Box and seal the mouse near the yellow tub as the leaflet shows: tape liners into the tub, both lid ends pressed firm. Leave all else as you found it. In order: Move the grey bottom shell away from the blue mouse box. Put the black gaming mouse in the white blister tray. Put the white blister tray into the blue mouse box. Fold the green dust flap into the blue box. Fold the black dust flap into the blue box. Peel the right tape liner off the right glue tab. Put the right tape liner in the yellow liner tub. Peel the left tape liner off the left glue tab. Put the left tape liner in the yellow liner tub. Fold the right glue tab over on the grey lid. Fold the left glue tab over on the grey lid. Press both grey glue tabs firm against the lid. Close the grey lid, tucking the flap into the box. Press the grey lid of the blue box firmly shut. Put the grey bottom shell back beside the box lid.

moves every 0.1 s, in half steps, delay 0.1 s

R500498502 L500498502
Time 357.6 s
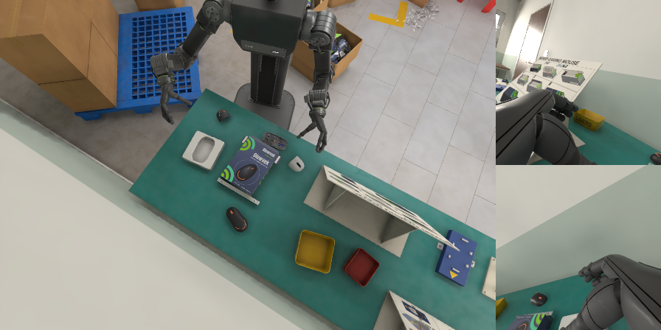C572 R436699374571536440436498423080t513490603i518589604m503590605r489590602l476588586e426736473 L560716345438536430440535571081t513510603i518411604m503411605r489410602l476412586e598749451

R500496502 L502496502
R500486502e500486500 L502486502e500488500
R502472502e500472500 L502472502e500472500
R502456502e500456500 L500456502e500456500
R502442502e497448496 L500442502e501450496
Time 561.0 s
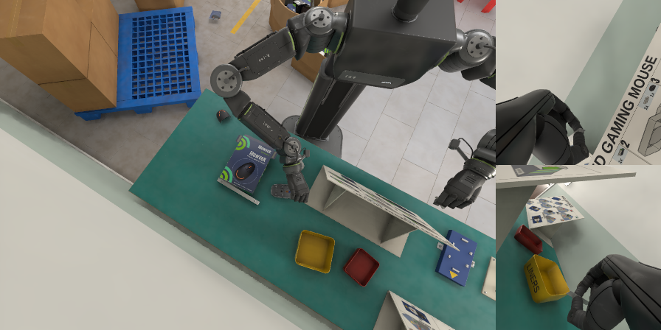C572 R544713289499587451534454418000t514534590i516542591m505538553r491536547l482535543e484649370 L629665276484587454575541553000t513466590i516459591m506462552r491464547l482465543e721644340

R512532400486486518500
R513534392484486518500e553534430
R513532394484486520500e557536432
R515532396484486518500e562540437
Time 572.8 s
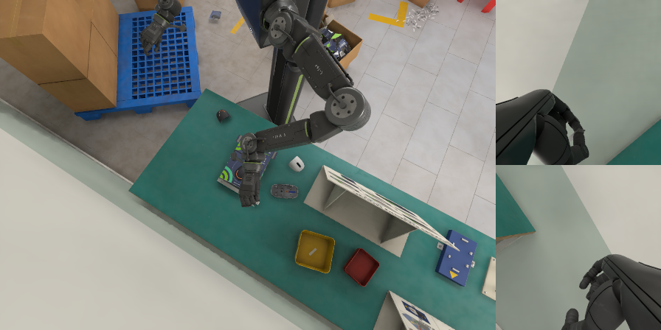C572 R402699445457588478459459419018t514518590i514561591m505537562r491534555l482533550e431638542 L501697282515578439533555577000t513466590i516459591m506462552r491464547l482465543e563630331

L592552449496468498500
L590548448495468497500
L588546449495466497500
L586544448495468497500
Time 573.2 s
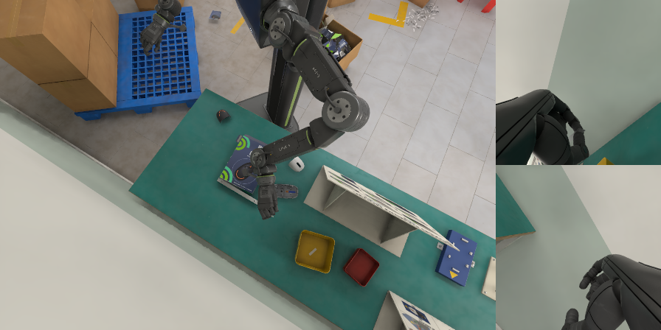C572 R402699445457588478459459419018t514518590i514561591m505537562r491534555l482533550e431638542 L519707272528576441517557580000t513466590i516459591m506462552r491464547l482465543e561633330

L586542448495466497500
L586542448495466497500
L584540447495466497500
L584540447496466498500
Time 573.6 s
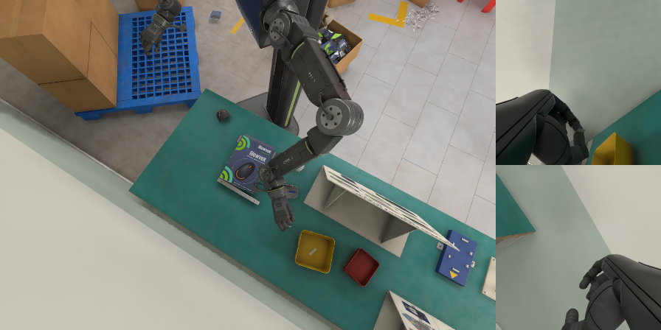C572 R402699444457588478459459419018t514518590i514561591m505537562r491534555l482533550e431638542 L532714264539574444504559581000t513466590i516459591m506462552r491464547l482465543e559637329

L582540448496468498500
L579538449496468498500
L573534450495470497500
L566532451495472497500
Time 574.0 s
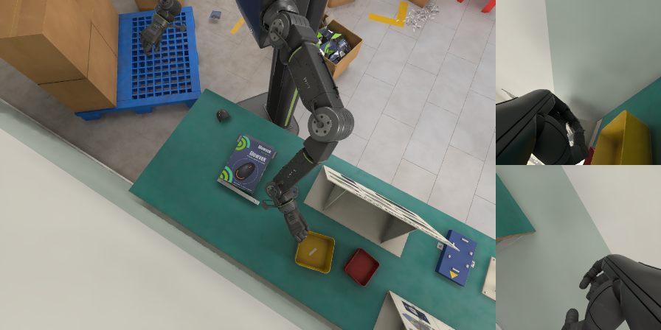C572 R402699444457588478459459419018t514518590i514561591m505537562r491534555l482533550e431638542 L546721255549572451490561579000t513466590i516459591m506462552r491464547l482465543e555644329

L558528454496474498500
L539518469498482499500
hold
hold
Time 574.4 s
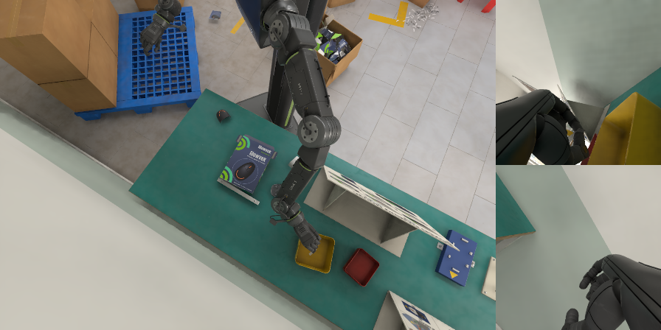C572 R402699444457588478459459419018t514518590i514561591m505537562r491534555l482533550e431638542 L557726247557570457479563575000t513466590i516459591m506462552r491464547l482465543e550653329

hold
hold
hold
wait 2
L499498502
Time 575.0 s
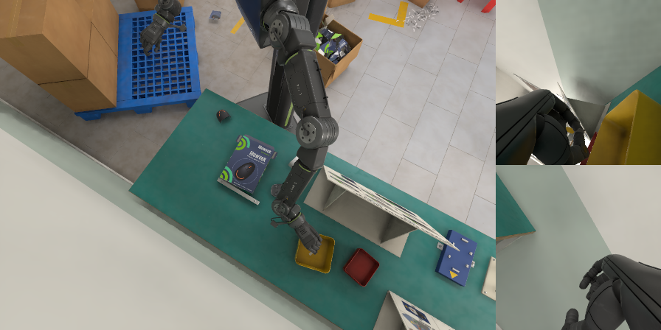C572 R402699444457588478459459419018t514518590i514561591m505537562r491534555l482533550e431638542 L557726247558570458478563575000t513466590i516459591m506462552r491464547l482465543e550654329

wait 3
L507508495
L513520489
L517530484
L517530484
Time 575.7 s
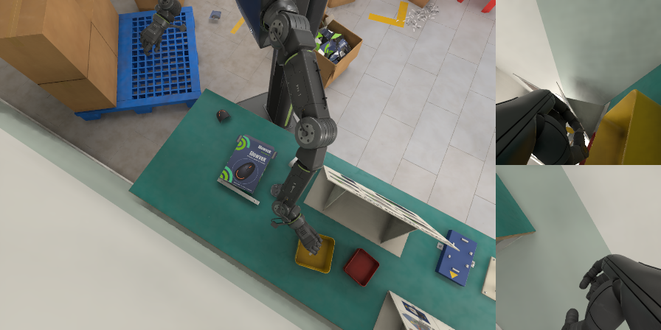C572 R402699445457588478459459419018t514518590i514561591m505537562r491534555l482533550e431638542 L558728245558570458478563575000t513466590i516459591m506462552r491464547l482465543e549656329

L512520490
hold
hold
hold
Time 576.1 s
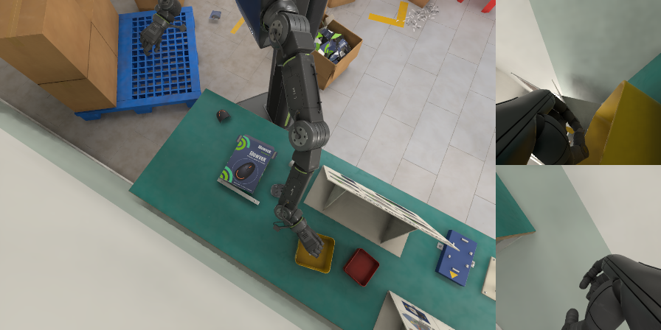C572 R402699444457588478459459419018t514518590i514561591m505537562r491534555l482533550e431638542 L560732243558570458478562575000t513466590i516459591m506462552r491464547l482465543e546662330

hold
Lt502496498i501502498m500500503r500500503l500500502
Lt501501501i500498501m500500504r500501503l500502504
Lt501505501i499493501m500502507r500502506l500501503
Lt501506500i499493500
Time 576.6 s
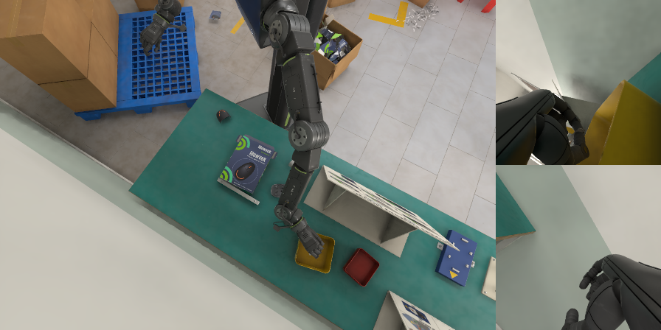C572 R402699444457588478459459419018t514518590i514561591m505537562r491534555l482533550e431638542 L560732243558570458478563575000t514467590i517458591m506462555r492464549l481466545e546662330

Lt500510500i498490500m499501504r500501504l500500501
Lt500507500i499492500m499500503l500500501
Lt500503500i499495500l500500501
Lr500500501l501500501
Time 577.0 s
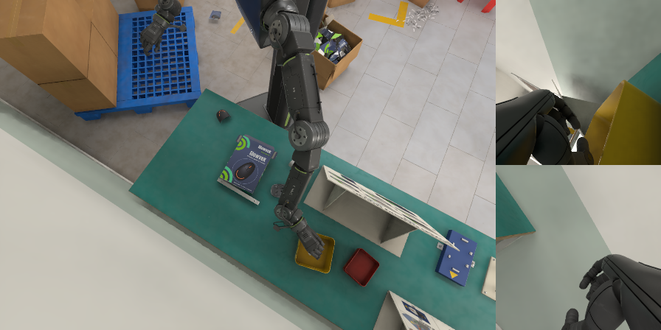C572 R402699444457588478459459419018t514518590i514561591m505537562r491534555l482533550e431638542 L560732243558570458478563575009t514476591i515446592m505464561r492466555l481466547e546662330

Ll501500501
Ll500500501
Ll500500501
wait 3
L496472507t499506500i499494500
L489444512
